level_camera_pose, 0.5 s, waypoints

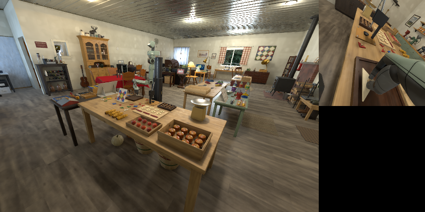R -413 684 2246, 0 100 0, 41 0 -91, 0, tips 19 42 149, 22 69 150, 8 53 80, -13 50 71. Base. Camera 756, 1 38 92, 100 -3 0
R397671811500600500541500409000t500500500i500500500m500500500r500500500 B500500500

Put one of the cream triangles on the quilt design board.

R397674811499600500541500409000t501504499i500495498m500499501 B500500501
